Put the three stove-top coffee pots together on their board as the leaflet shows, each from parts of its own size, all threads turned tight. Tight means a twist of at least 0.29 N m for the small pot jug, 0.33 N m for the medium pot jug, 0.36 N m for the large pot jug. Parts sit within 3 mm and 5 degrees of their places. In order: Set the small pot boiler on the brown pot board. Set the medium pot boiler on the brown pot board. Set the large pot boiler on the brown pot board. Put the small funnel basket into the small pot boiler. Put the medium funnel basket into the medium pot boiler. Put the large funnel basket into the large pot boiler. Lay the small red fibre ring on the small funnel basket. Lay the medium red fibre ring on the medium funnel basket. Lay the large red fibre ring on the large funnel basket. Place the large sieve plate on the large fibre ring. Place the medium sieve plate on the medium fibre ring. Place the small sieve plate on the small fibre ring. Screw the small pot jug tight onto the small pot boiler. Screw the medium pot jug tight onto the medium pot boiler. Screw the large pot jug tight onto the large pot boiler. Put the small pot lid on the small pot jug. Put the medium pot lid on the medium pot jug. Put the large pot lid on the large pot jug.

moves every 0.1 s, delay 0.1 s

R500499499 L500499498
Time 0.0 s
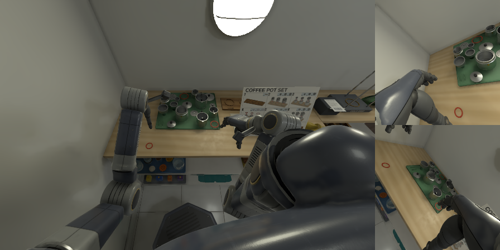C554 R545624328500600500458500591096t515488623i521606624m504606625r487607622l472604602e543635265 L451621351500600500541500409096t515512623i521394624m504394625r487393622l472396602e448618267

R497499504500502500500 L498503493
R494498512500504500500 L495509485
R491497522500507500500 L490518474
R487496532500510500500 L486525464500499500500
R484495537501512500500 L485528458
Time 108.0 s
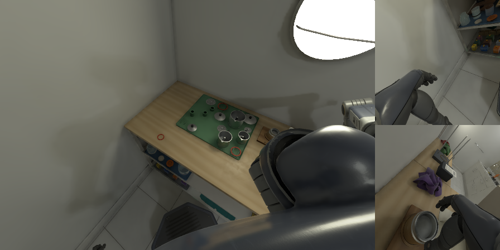C554 R675642317496600496575500434080t515499624i524594625m507594625r490540566l478539560e615563277 L404716217500600500550500413096t515512623i521394624m504394625r487393622l472396602e436601157

hold
hold
hold
Ri499501500m500499500
R499499499t500497500i497504500m499488499
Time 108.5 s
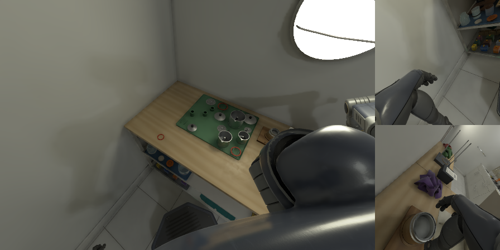C554 R675639317496600496577500436080t515499624i524594625m507594625r490540566l478539560e615562275 L404716217500600500550500413096t515512623i521394624m504394625r487393622l472396602e436601157

Rt501493500i495508500m498462482
Rt500491499i493509499m499455463
Rt500492498i494506498m501464457
Rm501485470
hold
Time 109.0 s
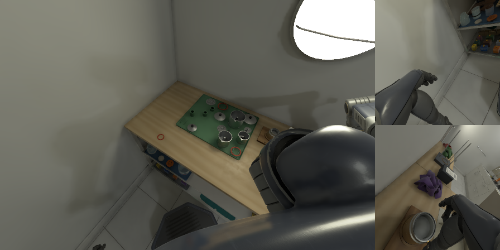C554 R675639317496600496577500436070t515489623i516604624m506545585r490540566l478539560e615562275 L404716217500600500550500413096t515512623i521394624m504394625r487393622l472396602e436601157

Rm500499494
Rm500500496
hold
hold
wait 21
R492496508500497500500t501511502i500491502e500492500
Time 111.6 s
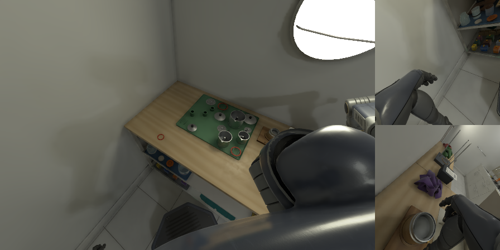C554 R675639317496600496577500436072t515488623i515605624m506544575r490540566l478539560e615562275 L404716217500600500550500413096t515512623i521394624m504394625r487393622l472396602e436601157

R483493517501493500500t501516501i500482498
R472492527500488499500t500517497i500483496
R464495535500484499500t500513491i500486489
R460498538500483500500t501513484i501488485e498493509
R458500537501482500500t501510486i501489488e498493512
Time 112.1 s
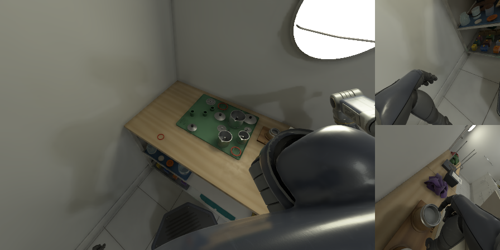C554 R664637329498600495587500450043t515507621i515585619m506544575r490540566l478539560e615557276 L404716217500600500550500413096t515512623i521394624m504394625r487393622l472396602e436600157

R458501536501482500500t501512491i501490494e497493513
R457502534500482500500t500511496i501491498
R457502533500481500500t501511499i502488500
R456502532501481501500t501509500i501495500
R456503529501482501500i501495500e495497516
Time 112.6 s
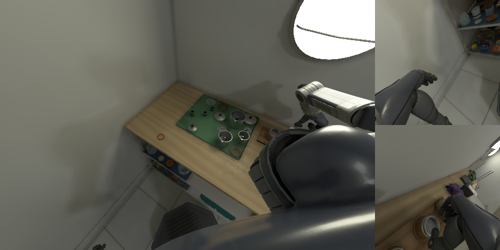C554 R641638348500600495599499483016t517524606i517568608m506543575r490540566l478539560e613555283 L404716217500600500550500413096t515512623i521394624m504394625r487393622l472396602e436600157

R456503526501482500500i500497500
R455503525501482500500t499496499i500496499m500500499
R455504524500482500500t500504496i502489495m500500497r500500498l501500498
R455504522500481500500t500502500i500499500m501500500r500500501l501500500e493502517
R455504519501481501500t501507498i501494498m500500499r500500499l500500499e493499515
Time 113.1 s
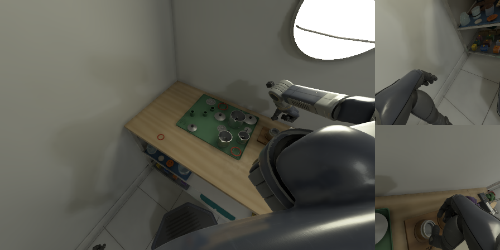C554 R617640363501600496598500518008t517528606i518560607m506543573r490540565l479539559e610556292 L404716217500600500550500413096t515512623i521394624m504394625r487393622l472396602e436601157

R455504517501482501500t500500502i498505503m500500502r500500501l500500501
R454504516501482500500i499504501
R453504514501481500500
R453505512500481500500e491502516
R454505510500482500500e489501518
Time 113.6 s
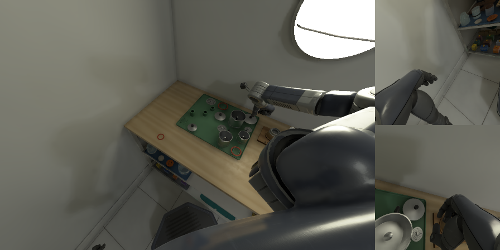C554 R592642373502600498586500552006t517532606i518562608m506543575r490540566l479539559e606556301 L404715217500600500550500413096t515512623i521394624m504394625r487393622l472396602e436600157

R454505509501482501500e490504515
R453506506500482501500e490505515
R452505504500481501500e488505516
R452505503501481501500e487504515
R452506501501482500500e486507515
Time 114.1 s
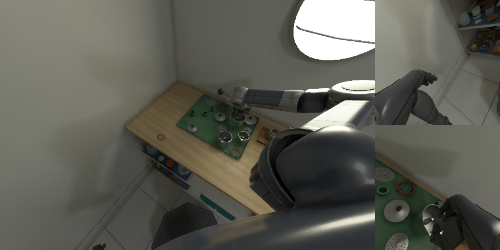C554 R566646378502600498562500578006t517532607i518562608m506543575r490540566l479539559e600559310 L404717217500600500550500414096t515512623i521394624m504394625r487393622l472396602e436601157

R452505499501482500500e487504515
R451506497500481501500e485506515
R452507495500482501500e484507515
R451506494500482501500e483507515
R451507491500481501500e481508515
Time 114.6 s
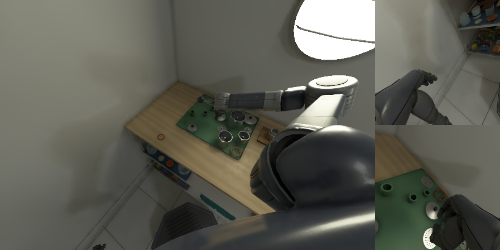C554 R539650378502600499531500595006t517532607i518562608m506543575r490540566l479539559e591562319 L405716217500600500550500414096t515512623i521394624m504394625r487393622l472396602e436601157

R451507490501481501500e480506515
R451507488501482501500e478507515
R450507486500482501500e477510514
R449508484500482500500e475510514
R450508483500482500500e472509514
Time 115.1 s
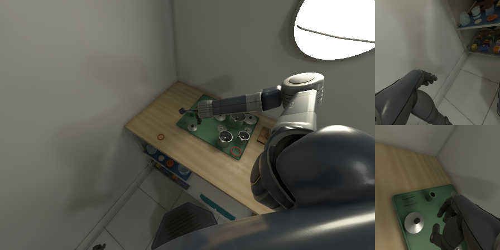C554 R511654372501600500496500600006t517532607i518562608m506543575r490540566l479539559e580566327 L405716217500600500550500413096t515512623i521394624m504394625r487393622l472396602e436600157

R450509481500482501500e473509512
R450509480500482501500e471509511
R451510478500482501500e469509510
R453511477500483501500e469510508
R457511478500485501500e470510506
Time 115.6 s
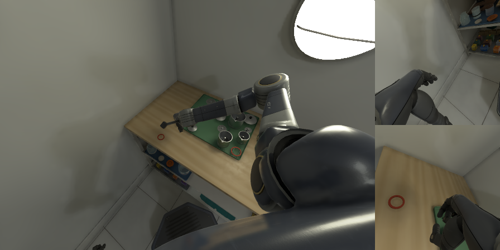C554 R483659361500600500462501592006t517532607i518562608m506543575r490540566l479539559e563571334 L405716217500600500550500413096t515512623i521394624m504394625r487393622l472396602e436600157

R462511480500487501500e471510504
R473512485500490501500
R483511490500494501500
R493506495500497500500
R499501498
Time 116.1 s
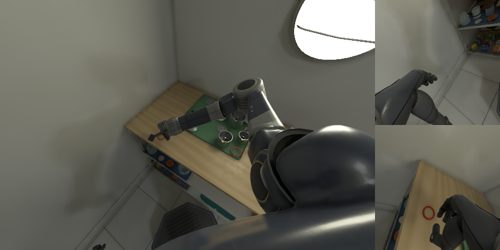C554 R465666352500600499443500582006t517532607i518562608m506543575r490540566l479539559e550576336 L405716217500600500550500413096t515512623i521394624m504394625r487393622l472396602e437600157

hold
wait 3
R502500499
hold
hold
hold
